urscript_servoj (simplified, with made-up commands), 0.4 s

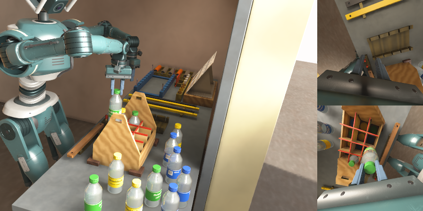R joints 109 13 -103 103 -73 78 -33, 378 14 1049, -1 -1 -100, -87 -49 1, 29. L joints 118 88 -119 128 -90 89 -80, 323 360 1005, 0 0 -100, 86 -51 0, 32. Torso joints 442. Base. Camera 801 -1150 1539, -17 90 -40, 96 24 12
right: servoj([1.9097, 0.2225, -1.7977, 1.7978, -1.2678, 1.3645, -0.5750])
right: rq_move(188)
left: servoj([2.0536, 1.5284, -2.0759, 2.2396, -1.5710, 1.5455, -1.3949])
left: rq_move(181)
set_torso([0.442])
set_base([0.000, 0.000, 0.0000])

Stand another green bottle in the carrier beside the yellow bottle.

right: servoj([1.8968, 0.1843, -1.7942, 1.7434, -1.2758, 1.3633, -0.5954])
right: rq_move(202)
left: servoj([2.0538, 1.5296, -2.0759, 2.2403, -1.5709, 1.5451, -1.3951])
